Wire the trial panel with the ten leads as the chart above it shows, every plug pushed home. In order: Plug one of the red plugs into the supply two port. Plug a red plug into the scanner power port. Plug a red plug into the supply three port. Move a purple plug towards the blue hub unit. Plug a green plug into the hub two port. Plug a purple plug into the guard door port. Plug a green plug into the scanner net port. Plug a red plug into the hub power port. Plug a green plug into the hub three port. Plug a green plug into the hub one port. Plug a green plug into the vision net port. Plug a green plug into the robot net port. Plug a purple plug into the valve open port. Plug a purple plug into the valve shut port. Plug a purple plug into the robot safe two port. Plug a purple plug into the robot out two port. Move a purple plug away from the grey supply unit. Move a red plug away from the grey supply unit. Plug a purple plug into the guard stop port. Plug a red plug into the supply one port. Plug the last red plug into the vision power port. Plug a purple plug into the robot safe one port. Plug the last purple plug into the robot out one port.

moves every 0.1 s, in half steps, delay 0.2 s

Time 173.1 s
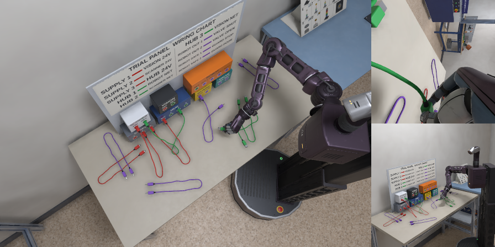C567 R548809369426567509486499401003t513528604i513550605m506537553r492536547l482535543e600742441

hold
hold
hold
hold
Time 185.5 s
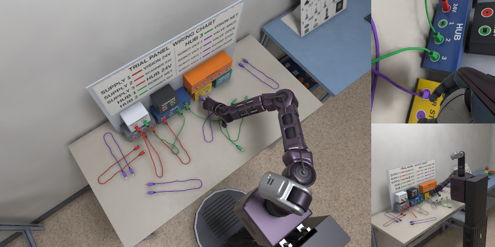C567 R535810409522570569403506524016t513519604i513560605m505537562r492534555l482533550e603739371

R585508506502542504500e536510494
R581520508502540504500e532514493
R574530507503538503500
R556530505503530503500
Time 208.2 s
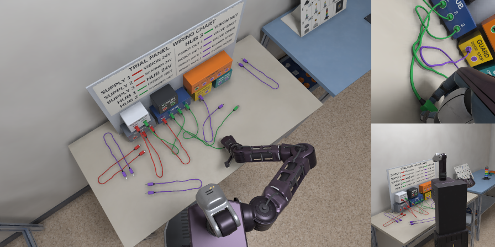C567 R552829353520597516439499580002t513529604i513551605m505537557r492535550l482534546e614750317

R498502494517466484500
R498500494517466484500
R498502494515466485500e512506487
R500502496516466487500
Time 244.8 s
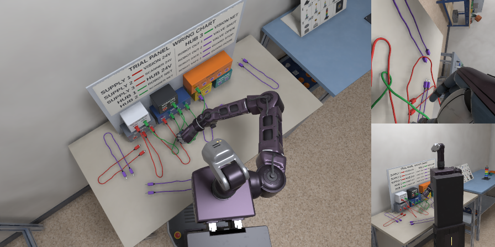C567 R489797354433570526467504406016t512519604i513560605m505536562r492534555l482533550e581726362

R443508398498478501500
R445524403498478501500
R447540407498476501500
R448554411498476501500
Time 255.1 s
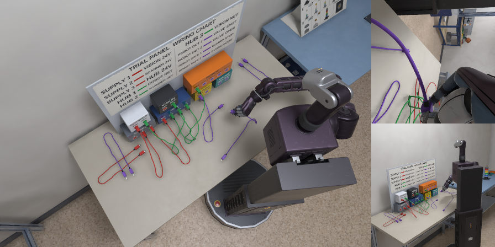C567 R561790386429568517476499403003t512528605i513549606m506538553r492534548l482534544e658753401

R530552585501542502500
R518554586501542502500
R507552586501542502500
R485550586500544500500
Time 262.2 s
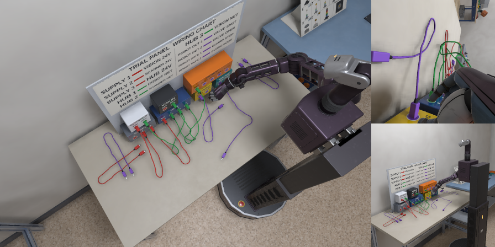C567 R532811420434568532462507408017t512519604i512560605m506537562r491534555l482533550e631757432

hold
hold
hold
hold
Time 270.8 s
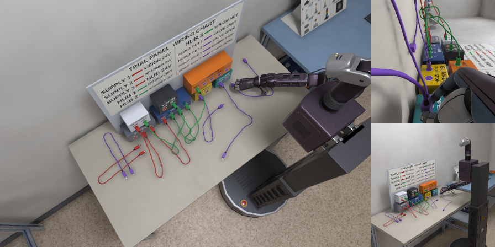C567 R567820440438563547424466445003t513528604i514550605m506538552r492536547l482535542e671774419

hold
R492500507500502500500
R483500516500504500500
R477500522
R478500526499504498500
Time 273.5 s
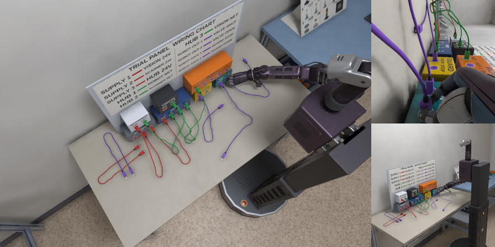C567 R560820450439563548426476437002t517529604i515549605m506538553r491536547l481535543e661770427

R501502497500500500500t500496500i500504500
R504498494t498491500i500507500m500499502r500500501l500500501
R506492493t497492500i499508500m500499505r501497503l501498503
R510482492t497495500i499505500m500499506r501498505l500499503
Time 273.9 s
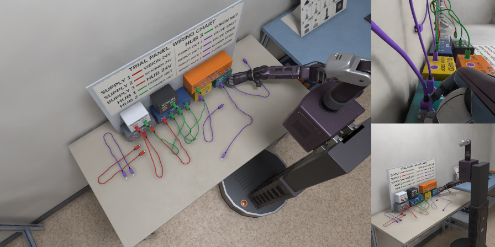C567 R560821450439563548426476438007t517526604i514554605m506538553r491536547l481535543e661770427

R514474488t497498500i499502500m500499506r500499503l501498504
R524466484i499500500r500500502
R527462481r500500502l501499502
R525468481m499500501
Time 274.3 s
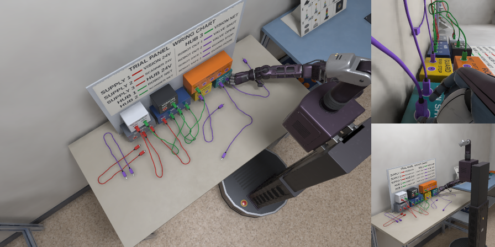C567 R563817448439563548426476438016t514519604i513560605m506536560r492534551l482533547e666766430

R517476484r500500502l500500502
Rr500500502
hold
R499498498r500500501
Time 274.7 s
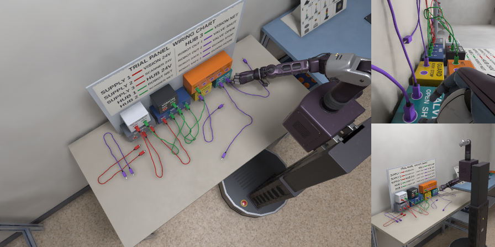C567 R567812446439563548426476438016t513519604i513560605m505536562r492533553l482533549e670760434

hold
hold
B498503500
B493513500
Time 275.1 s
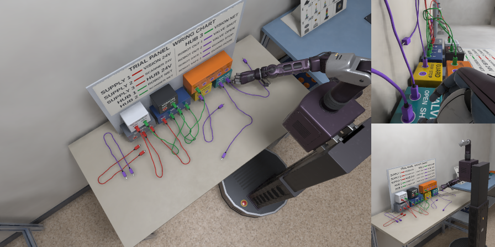C567 R568811445439563548426476438016t513519604i513560605m505536562r492533555l482533550e670759434

B486528501
B480540501
R493496488 B475549501
B473552500
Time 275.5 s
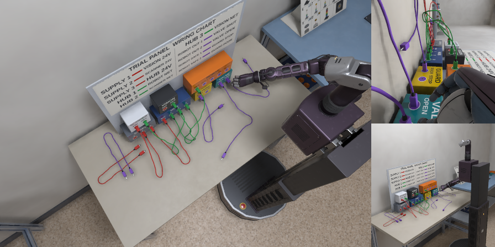C567 R562812436439563548426476437016t513519604i513560605m505536562r492533555l482533550e665759425

B474550500
B478544501
B483533501
B491519500
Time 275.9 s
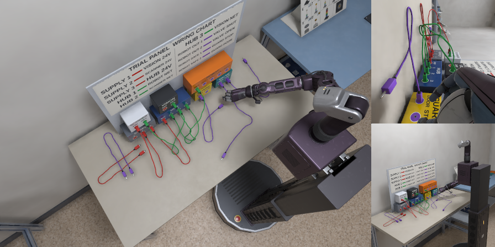C567 R551811414439563548426476437016t513519604i513560605m505536562r492533555l482533550e654760404

hold
hold
hold
hold
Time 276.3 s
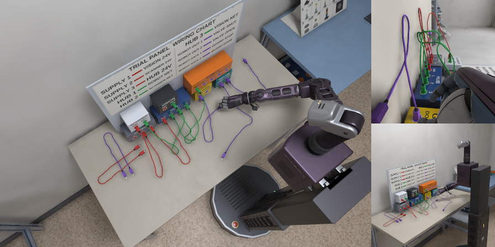C567 R549811410439563548426476437016t513519604i513560605m505536562r492533555l482533550e652760399

hold
hold
hold
hold
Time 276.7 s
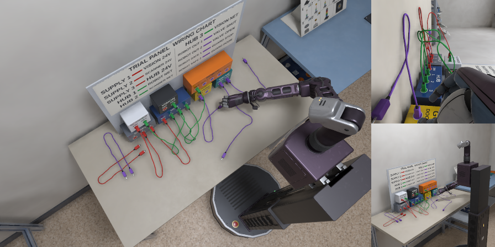C567 R549811410439563548426476437016t513519604i513560605m505536562r492533555l482533550e652760400

R497498499497504499500
R497496497495510498500
R497494499490518496500
R498494501486524493500
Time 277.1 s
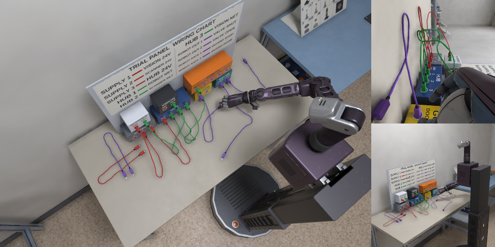C567 R549811411441564549424475440016t513519604i513560605m505536562r492533555l482533550e651758401

R500496504484530492500
R500498504483532490500
R499498503481532490500
R497498503482532492500
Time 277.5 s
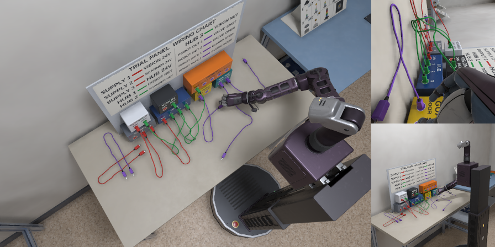C567 R549811411451571551415474455016t513519604i513560605m505536562r492533555l482533550e647751406

R499500503481532495500
R499502503481534495500e479492506
R498504501479534496500
R496504500480534498500
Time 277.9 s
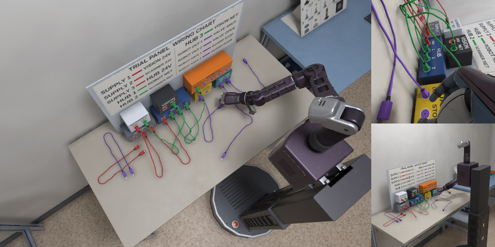C567 R549811412466579550406474478016t513519604i513560605m505536562r492533555l482533550e643748409

R496504500478534498500
R497504499478534498500
R498504501478534498500
R498506501480534498500
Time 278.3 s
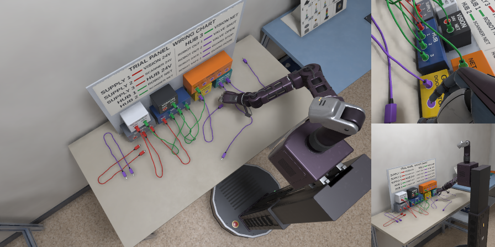C567 R549812413479587544403474504016t513519604i513560605m505536562r492533555l482533550e639748409

R496506502480534499500
R498506501480534499500e482506499
R498504501478534500500
R498504501478534498500
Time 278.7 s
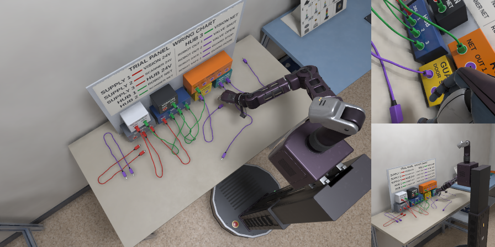C567 R549814413489593535407478530016t513519604i513560605m505536562r492533555l482533550e636750408

R498506501478532498500
R496506502478534498500
R499506503478534498500
R498506501480534498500
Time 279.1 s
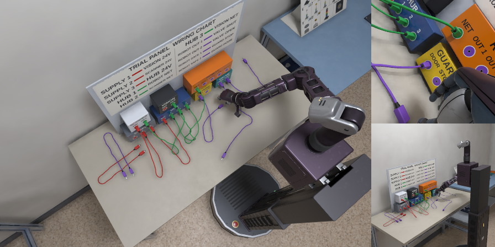C567 R549815413496598522416485553016t513519604i513560605m505536562r492533555l482533550e633751408

R499506503480532498500
R498506501480530499500
R498502501485524500500
R500502500491516499500e490498502
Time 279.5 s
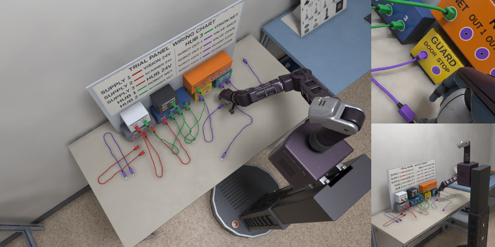C567 R549817413501600506432496573016t513519604i513560605m505536562r492533555l482533550e629753407

R499500498496508500500
R499500498
hold
hold
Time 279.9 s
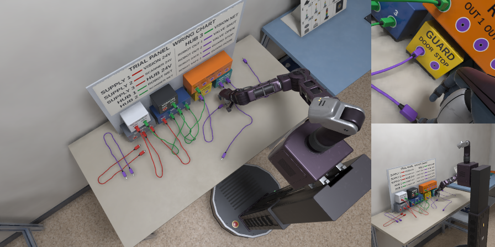C567 R549817413501600501438500578016t513519604i513560605m505536562r492533555l482533550e628753407

hold
R497508497501500497500
R493520494
R490536491503500497500
R489544489
R490542491504502498500
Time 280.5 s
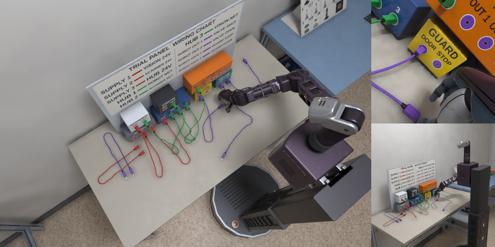C567 R549820413502600501438500578016t513519604i513560605m505536562r492533555l482533550e627754406

R493534494502502499500
R498522496
R501514497
R499506498
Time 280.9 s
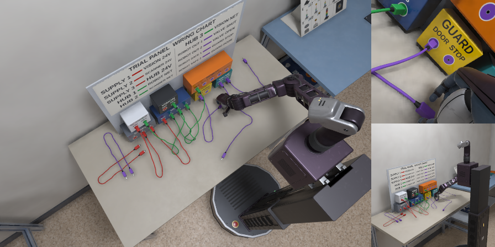C567 R547827412504600503439500579016t513519604i513560605m505536562r492533555l482533550e623759403

hold
hold
Rt500504500i500495500
hold
Rt500504500i500495500
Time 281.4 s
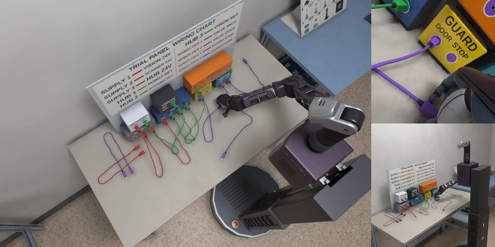C567 R547829412503600503439500579016t513519604i513560605m505536562r492533555l482533550e623760402

Rt499503500i500494500
Rt499503500i500494500
Rt500503500i501494500
Rt500503500i501494500
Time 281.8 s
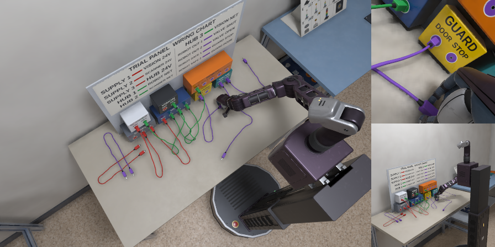C567 R547829412503600503439500579009t513523604i513554606m505536562r492533555l482533550e623760402

Rt500504500i500496500
Rt500503499i500495498
Rt501507498i501491496m500500498r500501498l500500498
Rt501511496i502488495m501500497r500500497l501500498
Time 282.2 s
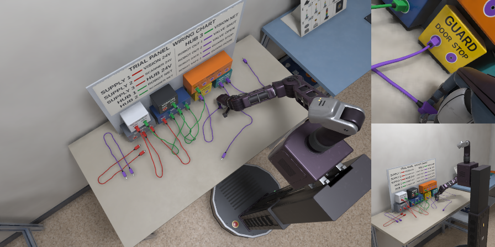C567 R547829412503600503439500579004t512526605i513549606m505536562r492533555l482533550e623760402

Rt502512496
Rt502513496i502489496m500500497r500500498l501500498
Rr500500498
Rt501512497m500500497r500500498l500500498
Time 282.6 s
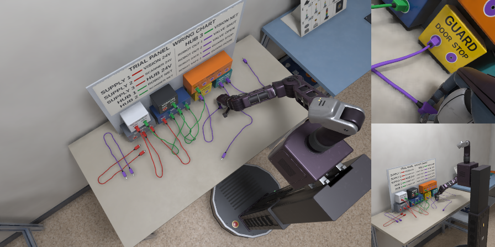C567 R547829412503600503439500579003t512526604i513547605m506536559r492534553l483533548e623760402

hold
R499498498501496497500t501510498i502490497m500500497r500500498l500500498
R498498496506490493500t501509498i501491497r500500498
R498498496511482489500t501508498i501492497r500501498l500501498
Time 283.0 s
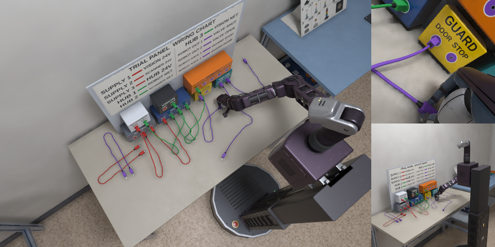C567 R547829412504600503439500579003t512526604i514548605m506536556r492533550l482533546e623760402

R496500495515474485500t501507498m500501499
R496500495517470484500i501493498e483484507
R498500494519468484500t501506498r499501500l500501500
R498500494519468484500m500500501
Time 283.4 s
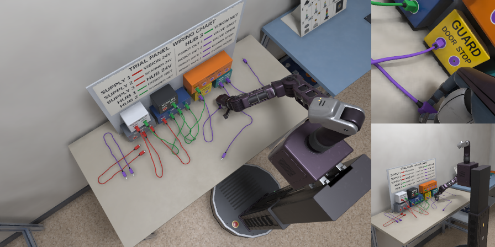C567 R547829412510599512428499570004t513526604i514548605m505537554r492534548l482534544e620758403

R500502494521468483500
R500500494522468485500i501493498
R500500494523468486500r500500501l500500501
R500502494521468489500t500506499
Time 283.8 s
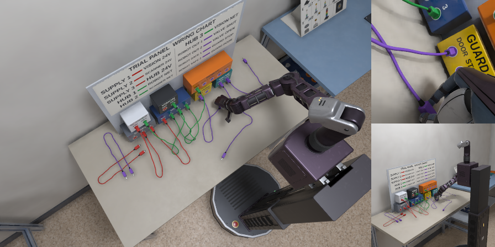C567 R547829412516595526416499555004t513526604i513548606m505537554r491535548l482535544e619756404

R500502494522468491500m500500501
R500502494525468492500
R500502494525468492500e497494503
R501502493525468492500
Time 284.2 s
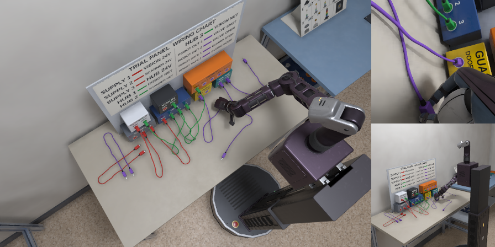C567 R547829412516589543406499535004t513526604i513548606m505537555r491535549l482535545e618756404

R501502493526466494500
R504502494524468496500
R504502494525468498500
R502502495523472499500
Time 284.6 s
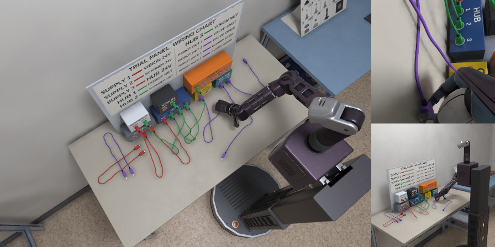C567 R547829411508579560401500514004t513526605i513548606m505537555r491535549l482535545e618755404

R500502496519476499500
R501502497513484499500
hold
hold
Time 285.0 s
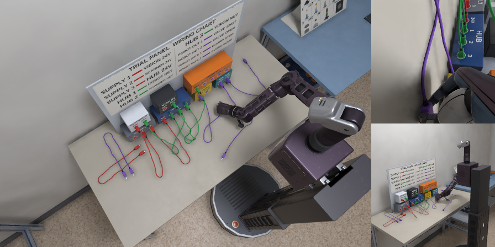C567 R547829411495568573400500493004t513526605i513548606m505537555r491535549l482535545e620756404

hold
hold
Rt499506498
R502500499
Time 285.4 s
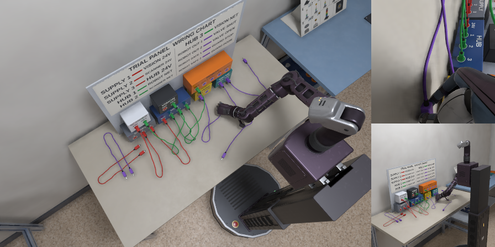C567 R547829411493567574400500491004t513526605i513548606m505537555r491535549l482535545e620756404

hold
hold
hold
R499494498t500510497i502490496
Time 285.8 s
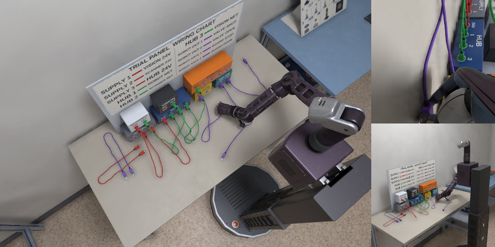C567 R548829411493567574400500491004t512526604i513548606m505537555r491535549l482535545e621756404

R499484498t500512496i502488495m500500499r500501499l501500499e497486510
R500464500500498500500t501513496i502487495m500500498
R500444500500496500500r500501498l500500498
R505422507500488500500
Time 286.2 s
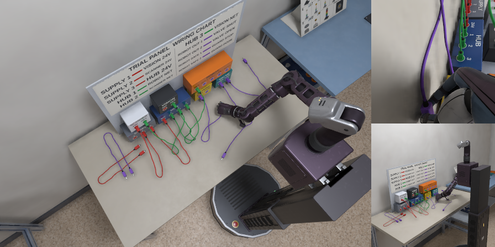C567 R548827411493567574400500491003t512526604i513548605m505537555r491535549l482535544e621753406

R512406513498478501500e544424538
R519398520498468501500e560406540
R526400526496462500500e572400533
R535418538496460500500e586410521
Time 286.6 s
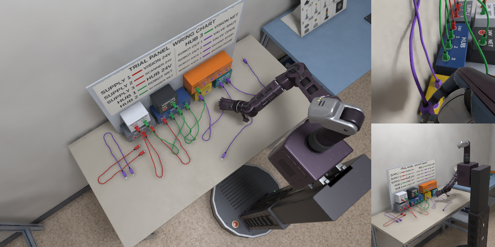C567 R549812413485568572402499481003t512526604i513548605m505537554r491536547l481535543e629740413

R544434549496460500500e590422509
R554448558496460500500e592436497
R556454563496460500500e582448490
R551458561497464499500
